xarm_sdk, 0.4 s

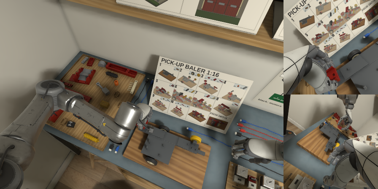R 633 -250 148, 0 1 -100, -23 97 1, 40, tips 14 23 134, 25 79 135, 6 79 135, -11 79 131. L 524 161 113, -13 -4 -99, -97 -20 14, 34, tips 14 -25 134, 26 -76 136, 7 -76 135, -11 -46 60. Base. Camera 274 -42 852, 42 35 -84, 61 -79 -2
right.set_servo_cartesian([633.0, -250.4, 148.1, 179.6, 0.1, -166.6])
right.set_gripper_position(324)
right.move_thumb(14.0, 23.0, 134.3)
right.move_index(24.9, 78.7, 135.5)
right.move_middle(6.2, 78.8, 135.0)
right.move_ring(-11.3, 79.5, 131.5)
left.set_servo_cartesian([524.3, 160.7, 113.1, 172.2, -0.5, -78.1])
left.set_gripper_position(283)
left.move_thumb(14.4, -25.2, 133.9)
left.move_index(25.8, -75.6, 135.5)
left.move_middle(7.0, -76.1, 135.2)
left.move_ring(-10.7, -46.3, 60.0)
base.move(0.0, 0.0, 0.0)

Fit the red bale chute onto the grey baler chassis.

right.set_servo_cartesian([632.8, -250.2, 148.2, 179.6, 0.1, -166.6])
right.set_gripper_position(326)
right.move_thumb(14.1, 22.8, 133.6)
right.move_index(24.8, 78.7, 134.9)
right.move_middle(6.2, 79.3, 135.0)
right.move_ring(-11.3, 79.5, 131.4)
left.set_servo_cartesian([526.2, 157.1, 106.3, 172.8, -0.2, -74.6])
left.set_gripper_position(160)
left.move_thumb(17.4, -54.2, 124.9)
left.move_index(24.0, -60.5, 131.5)
left.move_middle(6.3, -62.1, 130.2)
left.move_ring(-10.7, -46.3, 59.9)
